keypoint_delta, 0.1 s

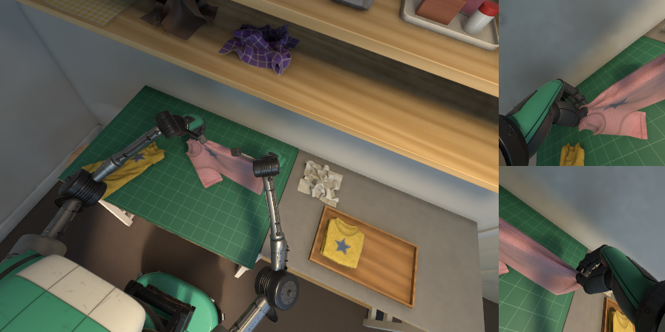R 147 778 423, 0 100 1, 42 -1 91, 0, tips 17 45 121, 22 61 125, 4 58 124, -13 56 122, -27 58 109. L -105 774 537, 3 100 3, -42 4 -91, 0, tips 17 -46 122, 22 -60 125, 4 -58 124, -13 -54 122, -28 -56 109. Base. Camera 1007, 10 87 48, 99 -12 0

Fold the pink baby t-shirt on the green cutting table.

R478491480499500501502500499t501515493i499487495m500497498r500501500l500500500 L487492501501499505505498503t500484492i499514495m500504498r500500500l500500500 B500500500
